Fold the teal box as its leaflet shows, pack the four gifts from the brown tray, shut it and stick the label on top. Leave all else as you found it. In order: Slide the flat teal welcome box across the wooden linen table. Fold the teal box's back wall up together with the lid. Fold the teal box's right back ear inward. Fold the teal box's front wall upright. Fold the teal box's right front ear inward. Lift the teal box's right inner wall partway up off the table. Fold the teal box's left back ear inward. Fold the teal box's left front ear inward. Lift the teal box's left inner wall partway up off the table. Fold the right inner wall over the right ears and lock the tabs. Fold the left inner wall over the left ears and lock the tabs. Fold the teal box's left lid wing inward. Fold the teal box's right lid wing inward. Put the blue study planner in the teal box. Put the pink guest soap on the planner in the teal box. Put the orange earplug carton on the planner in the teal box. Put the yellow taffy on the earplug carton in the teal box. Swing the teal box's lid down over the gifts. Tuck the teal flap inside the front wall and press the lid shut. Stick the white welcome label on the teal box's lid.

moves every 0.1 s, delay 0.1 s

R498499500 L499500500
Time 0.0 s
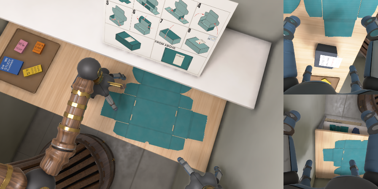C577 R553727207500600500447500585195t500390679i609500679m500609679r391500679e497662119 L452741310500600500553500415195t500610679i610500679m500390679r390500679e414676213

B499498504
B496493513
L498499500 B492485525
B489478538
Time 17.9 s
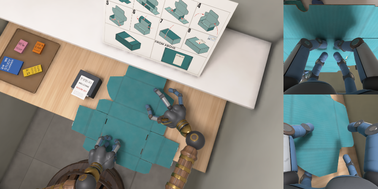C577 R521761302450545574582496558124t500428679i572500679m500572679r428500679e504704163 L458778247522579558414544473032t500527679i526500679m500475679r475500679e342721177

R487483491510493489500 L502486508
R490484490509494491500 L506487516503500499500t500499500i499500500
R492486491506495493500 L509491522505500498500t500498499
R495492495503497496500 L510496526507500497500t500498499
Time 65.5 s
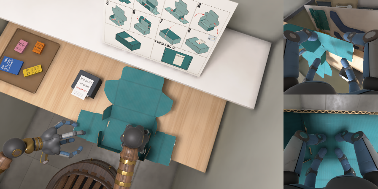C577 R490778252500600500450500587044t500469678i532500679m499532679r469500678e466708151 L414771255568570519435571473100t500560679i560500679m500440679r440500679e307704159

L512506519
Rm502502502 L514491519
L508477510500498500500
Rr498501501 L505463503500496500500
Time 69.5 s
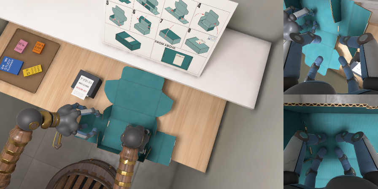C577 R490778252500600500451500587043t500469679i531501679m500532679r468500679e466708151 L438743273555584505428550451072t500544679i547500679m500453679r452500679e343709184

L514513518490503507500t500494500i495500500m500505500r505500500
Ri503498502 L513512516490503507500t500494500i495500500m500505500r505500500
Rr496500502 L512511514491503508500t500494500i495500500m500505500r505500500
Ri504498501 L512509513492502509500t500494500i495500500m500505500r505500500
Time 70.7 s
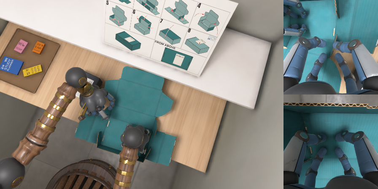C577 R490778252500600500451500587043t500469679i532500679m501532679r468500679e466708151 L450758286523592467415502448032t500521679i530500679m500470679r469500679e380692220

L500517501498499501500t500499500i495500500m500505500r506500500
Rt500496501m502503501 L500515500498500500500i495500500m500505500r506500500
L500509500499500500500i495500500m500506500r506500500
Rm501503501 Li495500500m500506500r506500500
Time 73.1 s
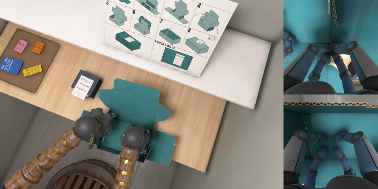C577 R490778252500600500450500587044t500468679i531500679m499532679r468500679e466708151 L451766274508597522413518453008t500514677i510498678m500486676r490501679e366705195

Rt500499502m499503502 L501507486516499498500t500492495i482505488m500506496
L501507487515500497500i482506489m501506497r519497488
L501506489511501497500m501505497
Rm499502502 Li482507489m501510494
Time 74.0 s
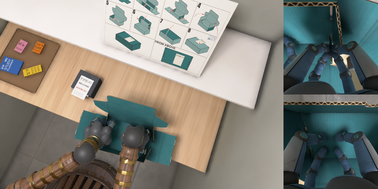C577 R490778252500600500450501587044t500468679i531499679m499531679r468500679e466707151 L452768270512588546415533459007t500513676i511498679m499487675r490502679e354708185

R500481498t500479500i524499501m500524501r477500501 Li482509488r519494488
R501460499i520500499m500520499r480500499 L499501498m500509495
R504447499501500501500t500494499i507501499m501507499r492500499 L497501501m499508495
R507445498502500504500t500501499i499501499m501499499r501500499e517496504 L494501506
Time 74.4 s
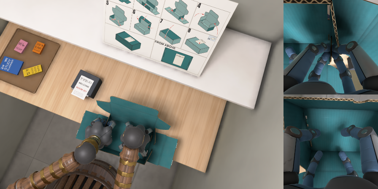C577 R490769252500600500450500587082t500449679i552499680m499551680r449500680e466708151 L452768269512588545415533459007t500513676i511499678m500487675r490501678e354708185

R514447496504501508500t500502500i496501500 L492501511500501500500
R523450494506502512500 L490502514
R531459492508503513500 L489502517500501501500m497509495
R536470488509504512500m500499500 L488502518500501501500
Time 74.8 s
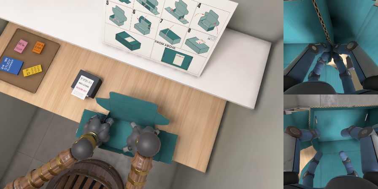C577 R498744251487599508453487587081t500450679i551500679m500551679r450500679e472706152 L449768274513588545414533460007t500513676i511499678m501487675r490501678e353708185

R541484483510505509500 L489501517500501500500
R545497478511506505500 L488501517500501500500
R547504476511507503500 L489501516500502500500
R547506475511507502500 L490501513t500492495i482509489m496509495r518494488
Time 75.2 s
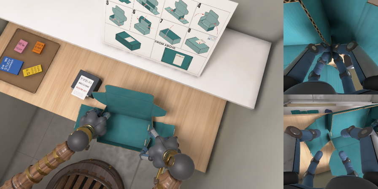C577 R516739244477594525463468587081t500450679i550500679m500550679r450500679e474707148 L445768281514588545413532462007t500513677i511499678m501487675r490501678e353708186

R540506479510506501500 L493501509
R529505484507505500500
R517502491504503500500 L498501501
hold
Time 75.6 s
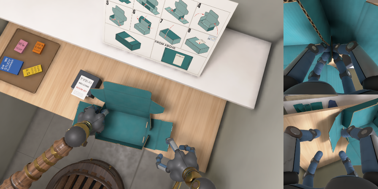C577 R533742236477589539471456585080t500450679i550500679m500550679r450500679e473707144 L443768284514588544413532463007t500513676i511499678m501487675r490501678e353708187

Lt500491495i483510489m495509495r518493489
R498500500
hold
R503501501 L500502499
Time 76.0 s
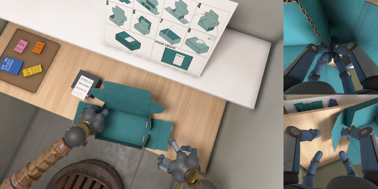C577 R533742236477589539471455585080t500450679i550500679m500550679r450500679e473707143 L443768284514588545413532463007t500513676i511499678m501487675r490501678e353708187

R510505504500498500500 L501502499
R518510508499497499500 L503502499
R525513512499496499500 L505501499m494509495
R527515514500496499500e535489506 L505501499
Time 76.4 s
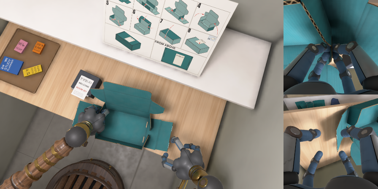C577 R538744238477589538469456584080t500450679i550500679m500550679r450500679e478706145 L444768284514588545413532463007t500513676i511499678m501487675r490501679e353708187

R526516512500496500500e533489506 L505501498
R520517508501497500500e523492505 L504501498
R509517504503499501500 L503501498
R502513500504500502500
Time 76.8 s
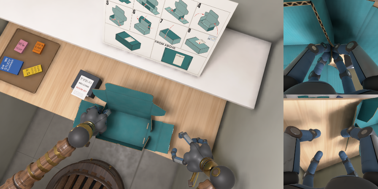C577 R549753244473589537464456582080t500450679i550500679m500550679r450500679e491702148 L446768284514588545413532463007t500513676i511499678m500487675r490501679e354708188

Li484510490r518492488
R499500499
hold
hold
hold
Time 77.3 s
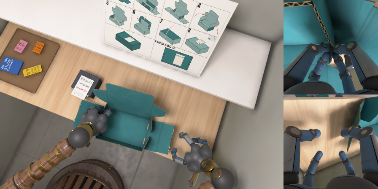C577 R550756244472588539465452581080t500450679i550500679m500550679r450500679e492702147 L447768284514588545413532463007t500513676i511499678m500487675r490501678e355708188

hold
R498498499 Lt501490494m494509495r518491489
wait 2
R499499499
hold
R498500499t500503500i496500500m500497500r503500500
R492504497502501501500t500509500i491500500m500492500r508500500 L499502498
R486508495504502503500t500512500i487500500m500488500r512500500 L499503497
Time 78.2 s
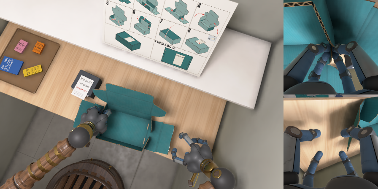C577 R549756244472588539465453581079t500450679i550500679m500549679r450500679e491702147 L447768284514588545413532463007t500513676i511499678m500487675r490501679e355708188

R480508495505503504500t500512500i487500500m500488500r512500500 L498504497
R477503497505502504500t500513500i487500500m500488500r512500500 L498504497
R474494502504500504500t500513500i486500500m500488500r513500500
R472487507503499504500t500513500i486500500m500487500r513500500 Lt501490494i485510491m493509495r518490489
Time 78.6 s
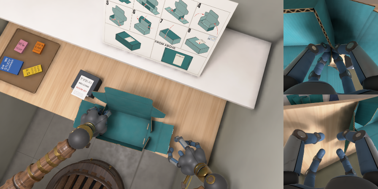C577 R543759242469584545470447579055t500463679i537500679m500538679r462500679e483705144 L447769283514588545413533463007t500513676i511499678m500487675r490501679e354708187

R469485511501497506500t500512499i487500499m500487499r513500499
R466487513499495508500t500506500i493500499m500492500r506500500 L498503499
R467490514497493510500t500504500i496500499m500494500r506500500 L498505497
R470494513497491512500t500502499i496501498m500497498r503500498 L498508496
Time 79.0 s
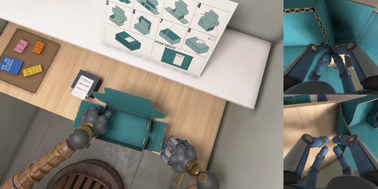C577 R529753247460579546472442576022t500480679i520499679m500522679r478500679e479706145 L447769283514588545413533463007t500513676i511499678m500487675r490501679e354708187

R475501511496491513500t500506497i490501496m500492496r509500496 L497510496
R480508509495491514500t500501500i500501500m500498500r502500500 L497510496
R483512509495490514500t500499501i503500502 L497509497
R484512508495491514500i506500503
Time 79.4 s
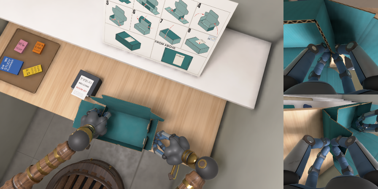C577 R518753251443574536473442577013t500484677i514500677m500517677r483500677e488702151 L446771281514588546413533463006t500513676i511499678m500487674r490501678e353708186

R484511507497494512500
R483509505499497509500
R485506504i502500501
R488504503
